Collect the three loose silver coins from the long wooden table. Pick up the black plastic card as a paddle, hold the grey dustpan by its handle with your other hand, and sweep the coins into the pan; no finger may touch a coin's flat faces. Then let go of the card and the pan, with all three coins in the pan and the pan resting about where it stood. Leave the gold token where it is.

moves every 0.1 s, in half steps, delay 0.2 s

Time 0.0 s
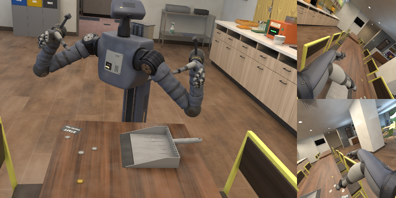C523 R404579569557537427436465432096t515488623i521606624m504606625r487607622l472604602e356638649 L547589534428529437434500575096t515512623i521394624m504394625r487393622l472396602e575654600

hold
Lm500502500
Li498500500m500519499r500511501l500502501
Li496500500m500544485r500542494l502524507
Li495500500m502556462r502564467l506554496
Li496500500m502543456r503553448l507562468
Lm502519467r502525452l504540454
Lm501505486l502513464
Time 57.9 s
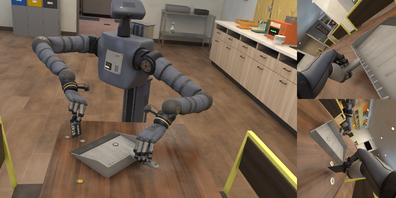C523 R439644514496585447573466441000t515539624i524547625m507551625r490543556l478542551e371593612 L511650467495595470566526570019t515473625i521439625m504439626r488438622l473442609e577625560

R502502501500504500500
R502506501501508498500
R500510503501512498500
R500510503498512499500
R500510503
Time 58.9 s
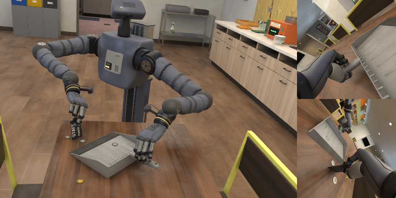C523 R440647515493584447567465435000t515539624i524547625m507550625r490543556l478542551e371601612 L511650468495595470566526570019t515473625i521439625m504439626r488438622l473442609e577625560

hold
hold
hold
R501500498503500500500
R504498498
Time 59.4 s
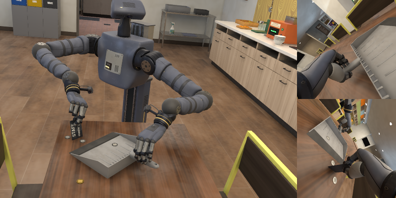C523 R440646515493585447567465435000t516539624i525548625m507550625r490543556l478542551e371601612 L511650467495595470566526570019t516473625i521439625m504439626r488438622l473442609e577625560

R510500493
R514500488502500501500
R516500485
R518500486t507530485i493482491
R515500486
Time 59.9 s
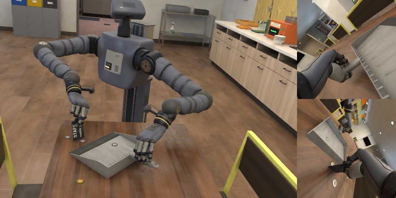C523 R442646513492586449567467434000t516539624i525549625m507550625r490543556l478542551e373600610 L511650467495595470566526570019t516473625i521439625m504439626r488438622l473442609e577625560

R513500490
R506500495
hold
hold
L496498505
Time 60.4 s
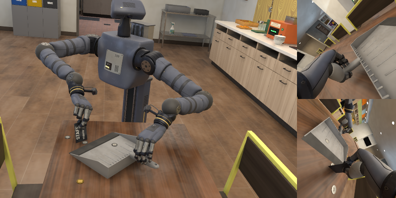C523 R445646510492586449568467434000t516539624i524549625m507550625r490543556l478542551e377599607 L511650467495595470566526570019t516473625i521439625m504439626r488439622l473442609e577625560

L492498507
L488500509
L488498509
Rt506530485i494483492 L490498510
L491498508
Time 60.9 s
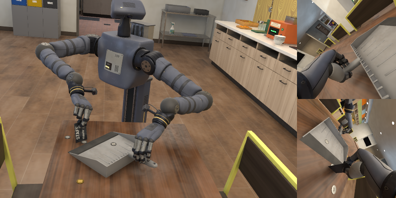C523 R445646510492586449567467434000t516539624i524549625m507550625r490543556l478542551e377600607 L509650469495595470566526570019t515473625i521439625m504439626r488439622l473442609e577625560

L494500505
hold
hold
Ri493483492
hold
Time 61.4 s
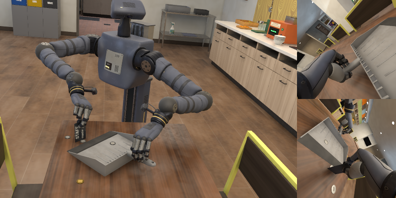C523 R445646510492586449567467434000t515539624i525547625m507550625r490543556l478542551e377599607 L508650470495595470566526570019t515473625i521439625m504439626r488438622l473442609e577625560

hold
Ri495485493
hold
hold
Rt508531484i496486493
hold
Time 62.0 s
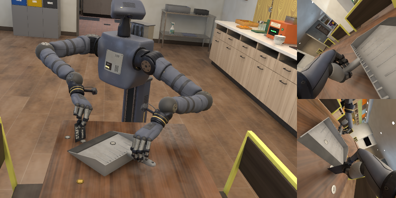C523 R445646510492586449568467434000t515539624i523547625m507550625r490543556l478542551e377599607 L508650470495595470566526570019t515473625i521439625m504439626r488438622l473442609e577625560

Lt503488497m500505497r500502499
hold
hold
hold
hold
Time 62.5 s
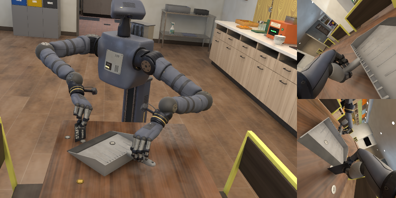C523 R445646510492586449568467434000t515539623i523548625m507551625r490543556l478542551e377599607 L508650470495595470566526570019t516473625i521439625m504439625r488439622l473442609e577625560

hold
hold
hold
hold
hold
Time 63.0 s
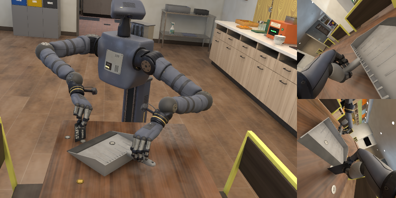C523 R445646510492586449568467434000t515539623i523548625m507551625r490543556l478542551e377599607 L508650470495595470566526570019t516473625i521439625m504439625r488439622l473442609e577625560

hold
hold
hold
hold
hold
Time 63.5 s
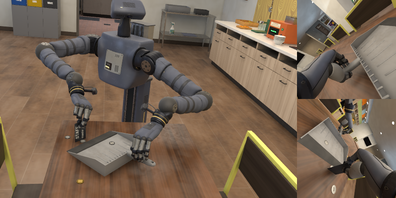C523 R445646510492586449568467434000t515539623i523548625m507551625r490543556l478542551e377599607 L508650470495595470566526570019t516473625i521439625m504439625r488439621l473442609e577625560

hold
hold
hold
hold
hold
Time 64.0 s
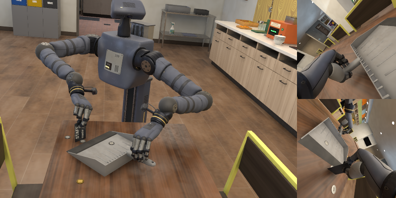C523 R445646510492586449568467434000t515539623i523548625m507551625r490543556l478542551e377599607 L508650470495595470566526570019t516473625i521439625m504439625r488439621l473442609e577625560

hold
hold
hold
hold
hold
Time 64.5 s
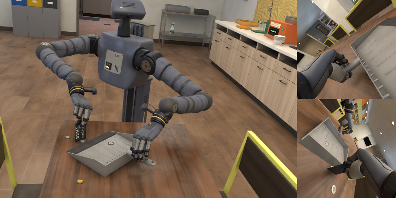C523 R445646510492586449568467434000t515539623i523548625m507551625r490543556l478542551e377599607 L508650470495595470566526570019t516473625i521439625m504439625r488439621l473442609e577625560

hold
Lt501488497m500504499
hold
hold
hold
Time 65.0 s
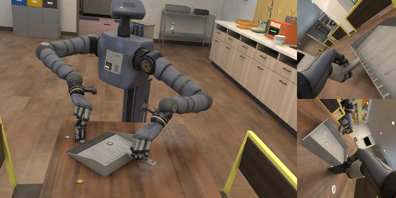C523 R445646510492586449568467434000t515539623i523548625m507551625r490543556l478542551e377599607 L508650470495595470566526570019t516472625i521439625m504439625r488439621l473442609e577625560

L500500500500500503500
L500502500502500504500
Rt507530485m498484489 L500504500504500505500
L500504500505500506500
L501506498505500506500
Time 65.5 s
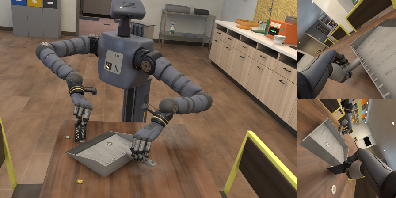C523 R445646510492586449568467434000t515539623i523548625m507551625r490543556l478542551e377599607 L508650470493595471566527571019t516472625i521438625m504439626r488439621l473442609e577626561

L501508498505500506500
R501500498 L503508500505500506500
L503508500505500506500
L500508500
hold
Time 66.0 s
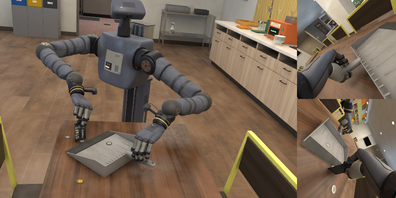C523 R445646510492586449568467434000t515539623i523548625m506551625r490543556l478542551e377599607 L508651470487596475564527572018t516472625i521438625m504439626r488439621l473442609e577626561

hold
hold
hold
L499508502502500501500
hold
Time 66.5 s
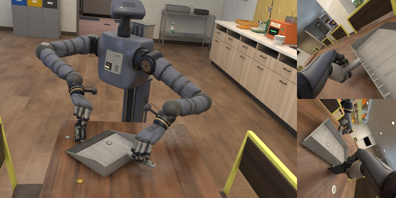C523 R445646510492586449568467434000t515539623i523548625m506551625r490543556l478542551e377599607 L508651470486596476564527572018t515472625i521438625m504439626r488439621l473442609e577627561

L499508502502500501500
L499508502502500501500
hold
hold
hold
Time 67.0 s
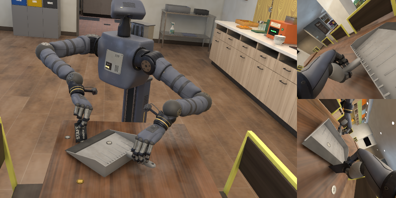C523 R446646510492586449568467434000t516539623i524549625m506550624r490543556l478542551e377599607 L508651470485596476563528572018t515472625i521438625m504439626r488439621l473442609e577627561

L498504503500500497500
L495502504496500495500
L494500505493500492500t501490497i499508497m501505497r500501500
Rt506529486i495483492 L492500507493500490500
L494498505493500490500
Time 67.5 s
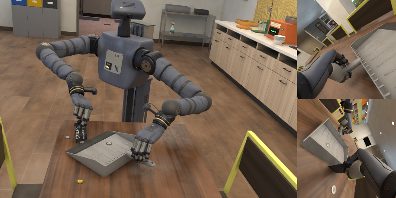C523 R445646510492586449567467434000t516539623i524549625m506550624r490543556l478542551e377600607 L507650470488596475564527572018t515472625i521438625m504439626r488439621l473442609e577626561

L495496504493500492500
R504500498 L498494503495500496500
R505498496
R505498496i496483492m499486491
R505498496 Li500506498m500504499
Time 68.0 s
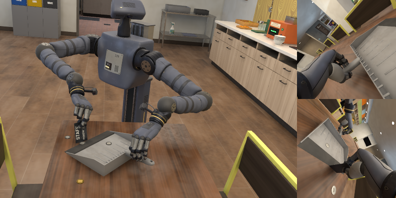C523 R446646510492586449568467434000t515539624i523549625m506549624r490543556l478542551e378600607 L506650471494595470566526570019t516473624i520439625m504440625r488439622l473442609e577625560

R504500498
hold
hold
R498502499501492498500
R496502495501486496500t505530486m499486492
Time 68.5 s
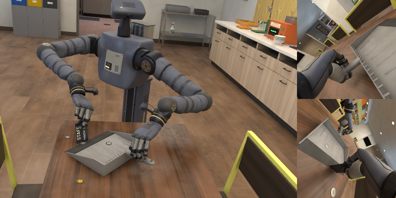C523 R447646509492586449567467434000t515539624i523549625m506550624r490543556l478542551e379599606 L506650471494595470566526570019t516473624i520438625m504440626r488439622l473442609e577625560

R495504494501484496500
R495504494500484497500 L498500499
R498504493500484497500e511468496
R499502492499486494500
R500502490496490492500
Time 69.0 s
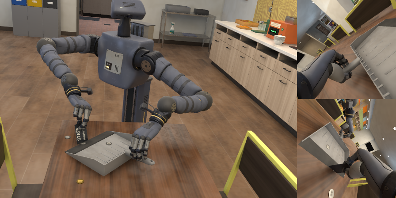C523 R446646508501586448574465443000t515539624i523549625m506550624r490543556l478542551e379593606 L506650471494595470566526570019t516473624i520439625m504440625r488439622l473442609e577625560

R503504490493494490500
R507504490491496488500
R510504490492498487500
R516506489491500486500
R518506489489500484500
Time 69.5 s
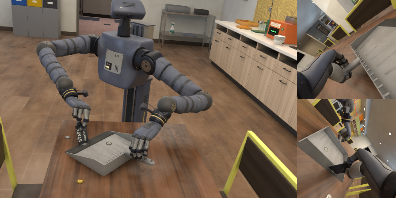C523 R448646505512582444575455451000t515539624i523549625m506550624r490543556l478542551e379597606 L506650471494595470566526570019t515473624i520439625m504440626r488439622l473442609e577625560

R518506489491500486500
R513506492493500490500
R506500499
R494486505
R482474514502500501500 L502498501
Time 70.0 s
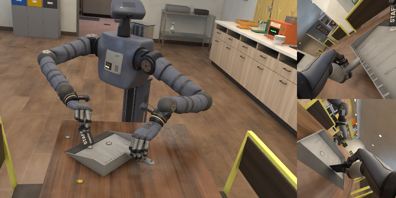C523 R452646502521576438569443455000t515539624i523549625m506550624r490543556l478542551e380609606 L506650471494595470566526570019t515473624i520439625m504440626r488439622l473442609e577625560

R472472521504500505500e474448515 L502500501502500504500
R461478526506500509500e468448519 L501502498507500508500
R453488530507500510500e466462525 L495504496507500510500e499498494
R448494529510502510500e467472528 L480502497506502509500
R446492529509502512500t504530486i495483492m499486492e467474530 L463502502
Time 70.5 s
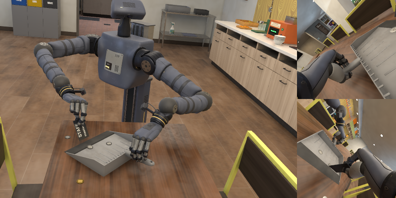C523 R444641507518578440571448453000t515539624i523549625m506550624r490543556l478542551e374600609 L506650471490596473565527571019t515472624i520439625m504440625r488439622l473442609e577626560

R446500532510500513500e468482529 L454502505502502501500
R447496530510500513500e470484530 L454500505498502499500e484488481
R448498529509500512500e474482528 L464500505496502495500
R455504526509500512500e478488526 L477498508495500494500
R470508517507500508500e486500515 L488496506493500492500
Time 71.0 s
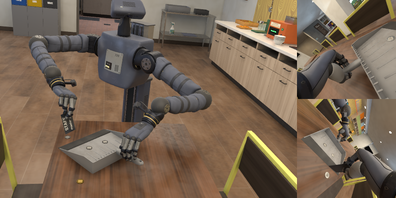C523 R429640515508585447576461448000t515539624i524549625m505550625r490543556l478542551e365593617 L496650471488596474566527570019t514473624i520439625m504439626r488438622l473442609e575622556

R484518511 L492494504494500495500
R494522505
R499518502 L499498502
hold
R500502500
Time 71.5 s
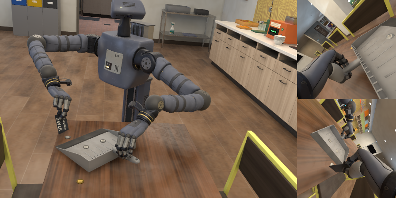C523 R423644519504587450578466447000t515539624i524549625m505550625r490543556l478542551e362594621 L494650472493595471567526569019t514473624i520439625m504439626r488438622l473442609e573622554

R500500500
hold
R500500500500504503500
R500502500498510503500e508462496
R502506504498512503500 Lt503489498m500505498r500503499
R502510507499514502500
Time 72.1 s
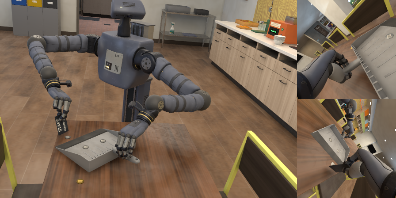C523 R423644519503587451577467446000t515539624i524549625m505550625r490543556l478542551e362593621 L494650472493595471567526569019t515473624i520439625m504439626r488438622l473442609e573622554

R504506505497512500500e497504500
R502510501
R498510499
R500512500500502500500
R500500500500500500500t504530484i494483491 L500498500
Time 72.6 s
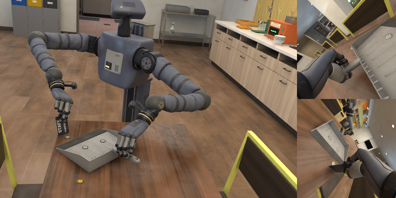C523 R423646519497586449572466439000t515539624i524549625m505550625r490543556l478542551e363589620 L494649472493595471567526569019t515473624i520439625m504440626r487439622l473442609e573622554

hold
hold
hold
hold
hold
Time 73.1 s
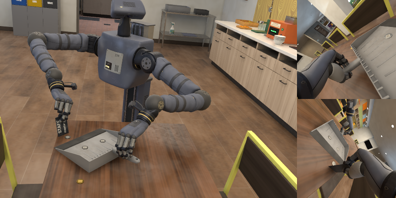C523 R423647519497586448572466440000t515539624i524548625m505550625r490543556l478542551e363590620 L494650472493595471567526569019t515473624i520439625m504440626r487439622l473442609e573622554

R500500500500502500500
R502498497
R509498492
R514500488
R520500487
R518500486
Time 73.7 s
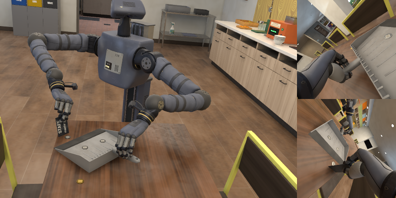C523 R424646518496586448572466439000t515539624i524548625m505550625r490543556l478542551e363591620 L494650472493595471567526569019t515473624i520439625m504440626r487439622l473442609e573622554

R516500485
R514500488
R508500493
hold
hold
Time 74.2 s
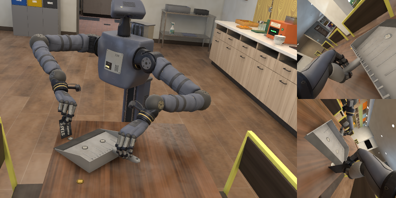C523 R429646515496586448572466439000t514539623i524548625m505550625r490543556l478542551e367591616 L494650472493595471567526569019t516473624i520439625m504440626r487439622l473442609e573622554

L496498502
R499500502 L494498505
L491500508
R499500502 L490500510
R499500502 L490498510
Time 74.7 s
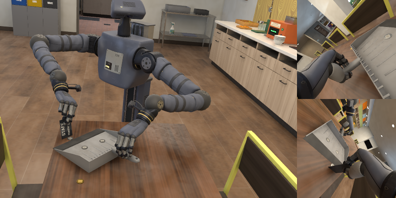C523 R429646514496586448572466439000t514539623i524548625m505550625r490543556l478542551e367592615 L493650473493595471567526569019t516473624i520439625m504440626r487440622l473442609e573622554

L490498507
Lt501488497m500504497
L496500502
hold
Rt506530485i494483491m499485490 L499498502
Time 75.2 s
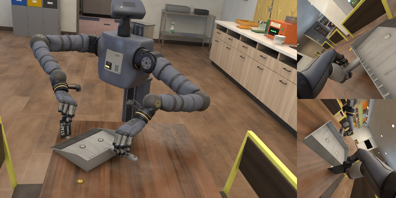C523 R429646515496586448572466439000t514539623i524548625m505551625r490543556l478542551e367592616 L491650474493595471567526569019t516473624i520439625m504440625r487440621l473442609e573623554

L499498502
L500500500500500503500
Rt506530486i495483492m498486492 L500502500502500504500
L500502500504500505500
L501502498504500508500
Rt506530485i496484492m497488493 L501504498504500508500
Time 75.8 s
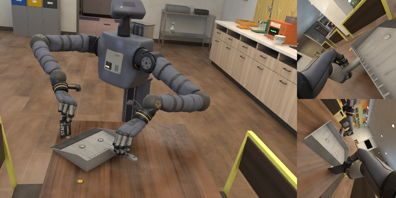C523 R429646515496586448572466439000t514539623i523548625m507551625r490543556l478542551e367592616 L491650475491596472567527569019t515473624i520439625m504440625r487440621l473442609e573623554

R500502500 L501504498505500506500
L500506500505500506500
L500506500504500505500
Ri496485493
hold
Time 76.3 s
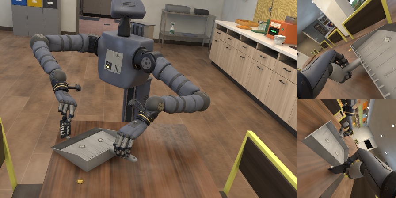C523 R429646515496586448572466439000t514539623i522548625m509551625r490543556l478542551e367592616 L491650474485596476565528570019t515472624i520438625m504439625r487440621l473442609e573624555

L500506500
Rt507530485i494484491m496487492
hold
hold
Ri495485493m496485491 L500504500
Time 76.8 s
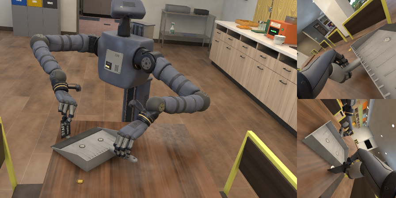C523 R429646515496586448572466439000t514539623i524547625m509551625r490543556l478542551e367592616 L491651474484596477565528571019t515472624i520438625m504439625r487440621l473442609e573624555

hold
hold
hold
L500506500502500501500
hold
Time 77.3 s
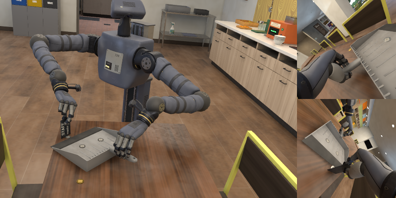C523 R429646515496586448572466439000t514539623i524547625m509552625r490543556l478542551e367592616 L491651474484596477565528571019t515472624i520438625m504439625r487440621l473442609e573624555

L500506500502500501500
Rt508530485i494485492 L497506500
L497506500502500501500
hold
hold
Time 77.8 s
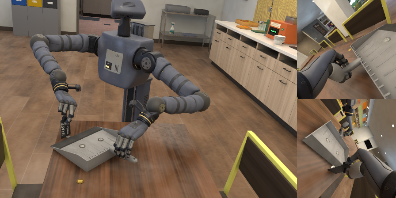C523 R429646515496586448572466439000t514539623i524547625m509552625r490543556l478542551e367592616 L491651474484596477565528571019t515472624i520438625m504439625r487440621l473442609e573624555

Rt509530485i495485493m496484490
L499506502502498501500
L499506502503498502500t502489498i501506498m500504499r500502499l499500500
Rm497483489 L499508502502500504500
L500508500502500504500
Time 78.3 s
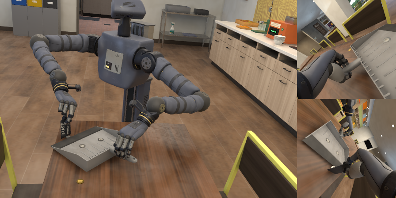C523 R429646515496586448572466439000t514539623i524547625m507552625r490543556l478542551e367592616 L491651474483596478565528571019t515472624i520438625m504439625r487440621l473442609e573624555

L500508500503500502500
hold
L497506500502500501500
hold
L499506502
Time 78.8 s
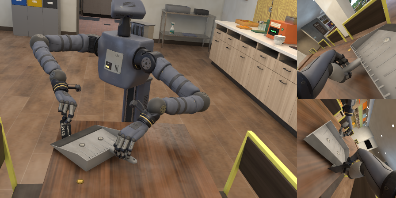C523 R429646515496586448572466439000t515539624i524547625m507551625r490543556l478542551e367592616 L491651474481596480564528572019t515472624i521438625m504439625r487440621l472442609e573625555

hold
hold
L498502503498500496500
L495500504493500492500
L494498505492500491500
